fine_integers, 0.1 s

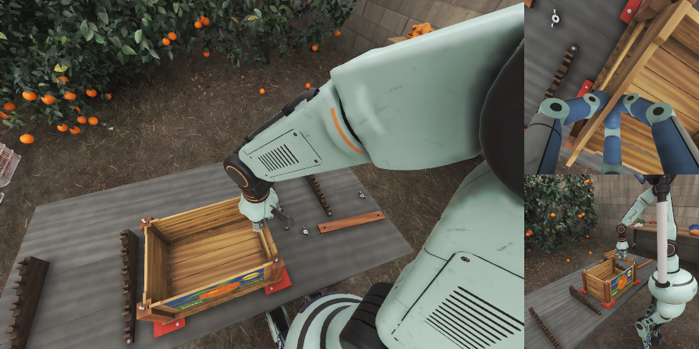R 284 107 194, 1 -9 -100, -1 100 -9, 3, tips 0 -13 147, 5 5 146, -7 5 145. Base. Head -18 52. Camera 43 186 721, 59 -20 -79, -32 -95 0
28386,10687,19376,-192,31284,-1340,262,0,-1272,14650,469,495,14570,-674,499,14492,0,0,0,-3221,9052

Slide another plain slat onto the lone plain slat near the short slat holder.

28358,10665,16413,-190,31265,-1439,0,0,51,14000,-915,-479,13555,626,-384,13611,-9,19,0,-3208,9050
